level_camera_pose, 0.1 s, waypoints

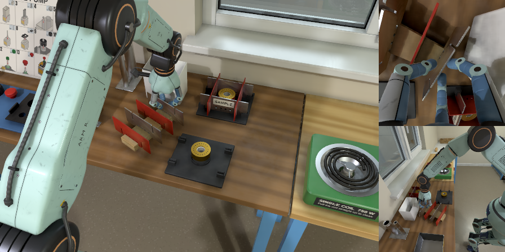R -95 736 797, -7 99 15, 65 -7 76, 22, tips 0 -19 146, 17 10 147, -17 10 146. Base. Camera 1624, -1 73 68, 100 2 0
R476684449493599515565493576022t500500500i500500500m500500500 B500500500

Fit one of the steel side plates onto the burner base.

R476684449493599515565493576012t500505500i495497500m503498500 B499500500
